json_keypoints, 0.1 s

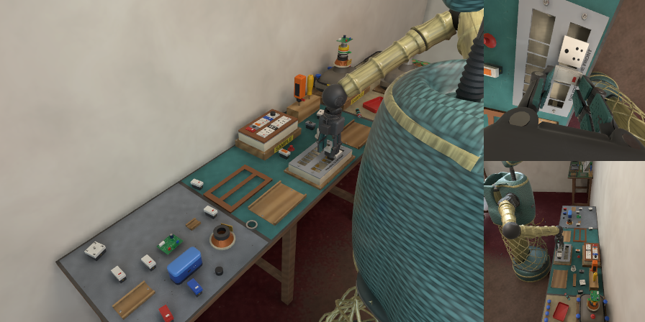R 584 -249 99, 1 0 -100, -97 -24 -1, 45. Camera -212 623 933, 68 -40 -61, -55 -84 -6
{"arm": {"points": [582.8, -248.1, 218.9, 615.2, -240.8, 99.1, 552.6, -256.2, 98.6]}}

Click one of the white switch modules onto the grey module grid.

{"arm": {"points": [582.5, -247.8, 216.2, 610.3, -241.7, 96.4, 556.8, -254.8, 96.0]}}
